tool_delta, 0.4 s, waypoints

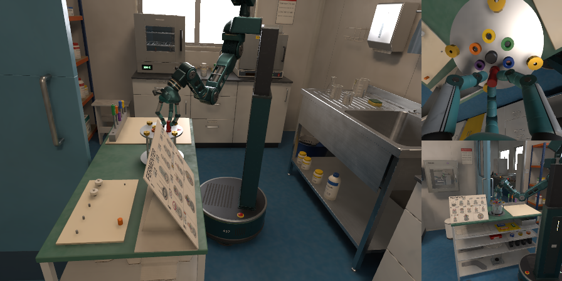R -170 452 1132, -7 99 -14, 89 12 44, 20, tips 0 -18 151, 17 10 151, -16 9 152. Base. Camera 655, 2 43 90, 100 -5 0

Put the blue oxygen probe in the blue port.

R501500498501500500509t500493501i504503501m495503500 B500500500
